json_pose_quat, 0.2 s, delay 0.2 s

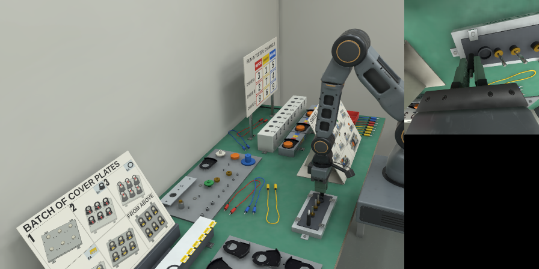R 332 6 65, 0 0 -100, -1 100 0, 13. Base. Camera 47 1154 878, 51 -74 -44, -85 -52 -11
{"arm": {"position": [0.332, 0.006, 0.065], "rotation": [0.001, 0.004, -1.000, 0.002], "gripper": 0.013}, "base": [0.000, 0.000, 0.000]}

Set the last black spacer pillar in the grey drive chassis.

{"arm": {"position": [0.332, 0.006, 0.059], "rotation": [0.000, 0.004, -1.000, 0.002], "gripper": 0.028}}
